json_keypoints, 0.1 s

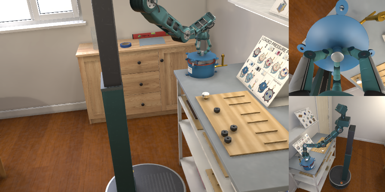R 484 374 151, -1 0 -100, 32 -95 0, 27, tips 0 -21 151, 21 12 151, -17 10 151. Base. Camera -83 -1428 782, 8 89 -45, 99 -13 -8
{"arm": {"points": [484.5, 373.8, 271.2, 476.3, 395.7, 151.2, 491.4, 351.3, 151.2], "thumb": [0.0, -21.3, 151.2], "index": [20.6, 11.9, 150.8], "middle": [-17.4, 10.0, 151.2]}, "base": [0.0, 0.0, 0.000]}

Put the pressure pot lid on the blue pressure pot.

{"arm": {"points": [483.2, 373.3, 273.0, 477.9, 388.5, 153.0, 488.4, 357.8, 153.1], "thumb": [0.0, -3.6, 142.3], "index": [-1.4, -2.1, 137.8], "middle": [3.7, -6.0, 137.2]}}
